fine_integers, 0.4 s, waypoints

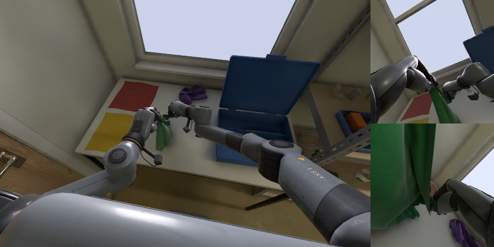R 607 170 882, 19 37 -91, 46 79 42, 0, tips 15 46 124, 24 53 126, 6 51 125, -13 47 121. L 435 162 1085, 63 -20 -75, -78 -14 -61, 0, tips 12 -45 122, 23 -42 122, 6 -56 127, -13 -48 121. Base. Head 10 56. Camera 120 12 1557, 55 10 -83, 17 -99 0
60724,16993,88244,7666,28852,6387,0,1487,4559,12355,2398,5297,12568,560,5095,12525,-1260,4738,12095,43504,16237,108454,-19672,18265,-9131,0,1207,-4539,12207,2305,-4197,12177,560,-5582,12719,-1263,-4782,12138,0,0,0,1730,9781

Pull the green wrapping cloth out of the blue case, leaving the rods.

60758,16796,86444,7745,28820,5678,75,2086,7259,11091,2204,3470,11788,560,4189,12061,-1214,4736,12095,43504,16237,108254,-19737,18266,-9103,0,2066,-6769,11177,2188,-3283,11732,560,-4343,12071,-1265,-4813,12135,3,-1,4,1654,9816
